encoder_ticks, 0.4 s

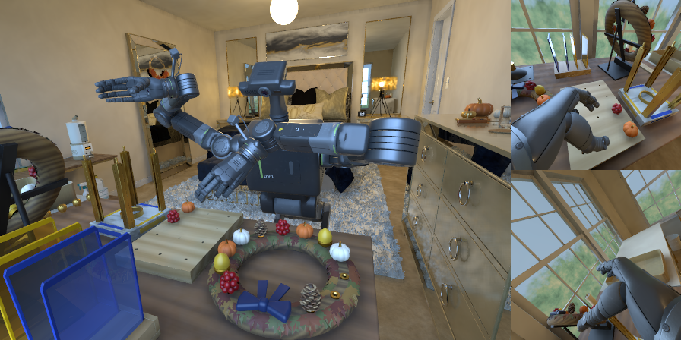R joints 41 114 31 136 60 -92 151, 431 -383 397, 98 2 -18, 5 -99 15, 96, tips 15 -12 123, 21 106 124, 4 106 125, -13 107 122, -28 104 102. L joints 124 21 -85 128 59 -69 128, 426 -117 114, -4 -64 -77, -100 6 0, 60, tips 15 -9 124, 24 -84 126, 7 -84 125, -10 -40 66, -21 -39 59. Torso joints 94. Base. Camera 992 247 357, -89 -36 -27, -36 93 -4
2513,3346,2406,3592,2728,998,3770,96,15,-12,123,21,106,124,4,106,125,-13,107,122,-28,104,102,3462,2285,1076,3502,2716,1268,3502,60,15,-9,124,24,-84,126,7,-84,125,-10,-40,66,-21,-39,59,94,0,0,2048

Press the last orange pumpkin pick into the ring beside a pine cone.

2511,3348,2407,3593,2728,999,3771,96,15,-12,123,21,106,124,4,106,125,-13,107,122,-28,104,102,3441,2115,1067,3394,2670,1277,3516,60,15,-9,124,23,-84,126,7,-84,125,-10,-40,66,-21,-39,59,94,0,0,2048
